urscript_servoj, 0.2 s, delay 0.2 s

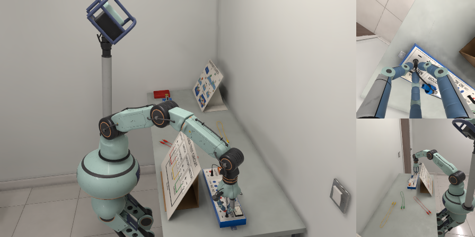R joints 46 54 54 6 69 -145, 443 -471 84, -3 2 -100, -13 99 3, 13, tips 0 -15 148, 12 7 149, -13 7 147. Torso joints 279. Base. Camera 150 -1453 1054, 9 88 -47, 99 -13 -4
servoj([0.8010, 0.9381, 0.9402, 0.0988, 1.2099, -2.5341])
rq_move(231)
set_thumb([0.000, -0.015, 0.148])
set_index([0.012, 0.007, 0.149])
set_middle([-0.013, 0.007, 0.147])
set_torso([0.279])
set_base([0.000, 0.000, 0.0000])

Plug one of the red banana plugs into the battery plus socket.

rq_move(218)
set_thumb([0.000, -0.020, 0.147])
set_index([0.016, 0.009, 0.149])
set_middle([-0.014, 0.009, 0.147])
set_base([0.000, 0.000, 0.0001])
